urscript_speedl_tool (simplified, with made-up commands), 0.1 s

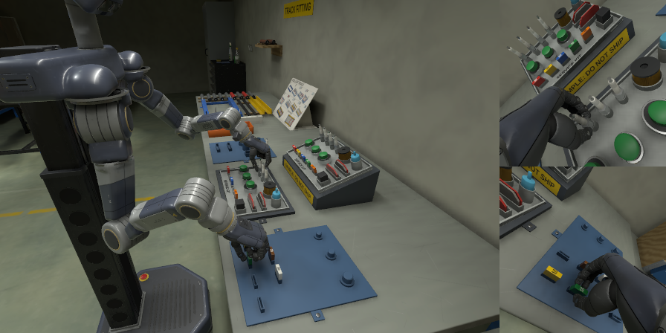R -8 512 475, 0 100 0, 98 0 21, 14, tips 15 32 124, 24 60 126, 7 61 125, -9 40 66, -21 39 60. L 37 504 937, 2 100 -3, -100 2 -2, 11, tips 15 -33 124, 25 -60 126, 6 -57 125, -10 -43 56, -22 -42 51. Base. Camera 544, -1 47 88, 100 1 0

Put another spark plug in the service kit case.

right: speedl(in_tool([0.000, 0.000, 0.000, 0.00, 0.00, 0.00]), a=5)
right: rq_move(240)
right: set_thumb([0.000, 0.015, 0.000])
right: set_index([0.000, -0.023, -0.005])
right: set_middle([0.000, -0.016, 0.000])
right: set_ring([0.000, 0.000, 0.000])
right: set_little([0.000, 0.000, 0.000])
left: speedl(in_tool([0.000, 0.000, 0.000, 0.00, 0.00, 0.00]), a=5)
left: rq_move(215)
left: set_thumb([0.000, 0.015, 0.001])
left: set_index([-0.002, -0.014, 0.001])
left: set_middle([0.000, -0.018, 0.001])
left: set_ring([0.000, 0.000, 0.000])
left: set_little([0.000, 0.000, 0.000])
set_base([0.000, 0.000, 0.00])
